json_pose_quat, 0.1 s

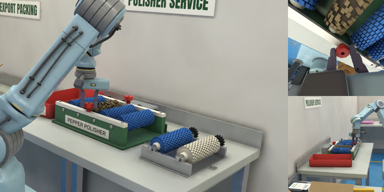R 418 83 98, 0 0 -100, 76 -65 0, 30. Camera -361 -811 404, 75 62 -22, 65 -76 7
{"arm": {"position": [0.418, 0.083, 0.098], "rotation": [0.001, -0.909, -0.416, -0.002], "gripper": 0.030}}

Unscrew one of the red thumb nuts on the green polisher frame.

{"arm": {"position": [0.413, 0.076, 0.098], "rotation": [-0.001, -0.796, -0.605, -0.001], "gripper": 0.001}}
